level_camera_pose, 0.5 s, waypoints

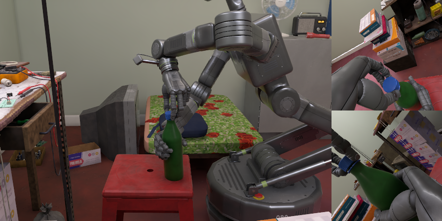R 33 425 992, 49 0 -87, -87 -1 -49, 48, tips 17 16 125, 20 89 128, 4 70 126, -12 78 121, -27 79 109. L 21 319 1009, 0 100 0, -37 0 93, 21, tips 27 -29 124, 24 -69 126, 5 -60 123, -10 -43 56, -22 -42 51. Camera 996, 0 29 96, 100 0 0
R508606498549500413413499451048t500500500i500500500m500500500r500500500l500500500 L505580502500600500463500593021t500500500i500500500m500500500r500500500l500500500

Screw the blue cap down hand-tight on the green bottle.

R509606498551500414414498449018t496514497i501493499m500488498r500498500l500498500 L505580502500600500465500594006t492478492i499513497m500505498l501501501
